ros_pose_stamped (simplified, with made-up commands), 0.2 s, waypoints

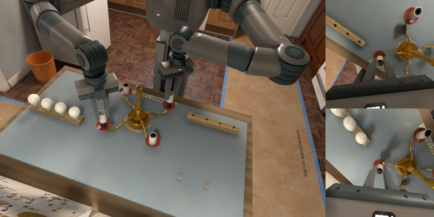R 648 -101 122, -1 1 -100, -69 72 1, 27. L 445 108 122, 1 -1 -100, 69 -72 1, 26. Base. Camera 1111 212 757, -67 -13 -73, -30 95 10
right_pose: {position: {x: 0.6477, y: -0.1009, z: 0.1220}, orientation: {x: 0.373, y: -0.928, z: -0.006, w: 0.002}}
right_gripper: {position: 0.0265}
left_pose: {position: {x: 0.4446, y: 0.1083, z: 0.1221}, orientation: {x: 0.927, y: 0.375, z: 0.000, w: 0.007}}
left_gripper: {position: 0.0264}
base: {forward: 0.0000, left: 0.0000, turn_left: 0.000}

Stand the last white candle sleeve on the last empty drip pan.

right_pose: {position: {x: 0.6467, y: -0.1004, z: 0.1106}, orientation: {x: 0.373, y: -0.928, z: 0.001, w: -0.002}}
right_gripper: {position: 0.0206}
left_pose: {position: {x: 0.4442, y: 0.1085, z: 0.1106}, orientation: {x: 0.927, y: 0.374, z: 0.000, w: 0.000}}
left_gripper: {position: 0.0205}
base: {forward: 0.0001, left: 0.0000, turn_left: 0.000}
